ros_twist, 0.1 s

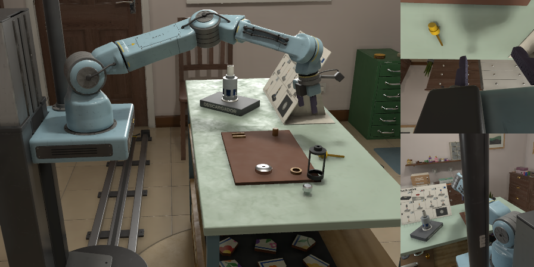R 766 -65 131, 21 1 -98, -23 97 -4, 72. Base. Camera 328 -1369 612, 6 92 -39, 100 -7 -1

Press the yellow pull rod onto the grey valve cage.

twist: {linear: {x: 0.086, y: -0.195, z: -0.082}, angular: {x: 0.11, y: -0.10, z: -0.45}}
gripper: {position: 0.072}
cmd_vel: {linear: {x: 0.000, y: 0.000}, angular: {z: 0.00}}
